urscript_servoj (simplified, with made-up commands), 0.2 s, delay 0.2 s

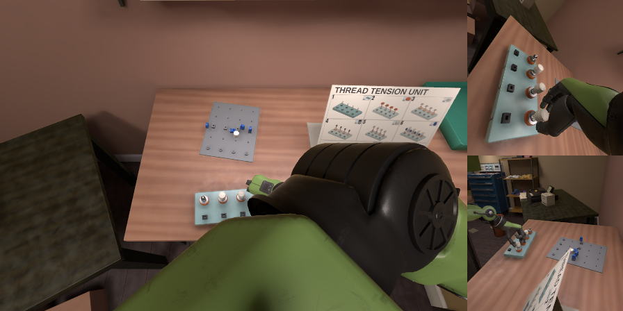R joints -52 29 126 -34 1, 219 -264 80, 12 -27 -96, 92 39 0, 28, tips 15 25 124, 24 68 125, 6 68 125, -10 40 66. Torso joints 849. Base. Head -40 62. Camera 99 -42 785, 36 -30 -88, -64 -77 0
servoj([-0.9075, 0.5148, 2.2077, -0.5895, 0.0189])
rq_move(181)
set_thumb([0.015, 0.025, 0.124])
set_index([0.024, 0.068, 0.125])
set_middle([0.006, 0.068, 0.125])
set_ring([-0.010, 0.040, 0.066])
set_torso([0.849])
set_base([0.000, 0.000, 0.0000])
set_head([-0.6983, 1.0819])

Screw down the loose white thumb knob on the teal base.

servoj([-0.9415, 0.4994, 2.1753, -0.4454, -0.2666])
set_index([0.024, 0.068, 0.126])
set_head([-0.6968, 1.0819])
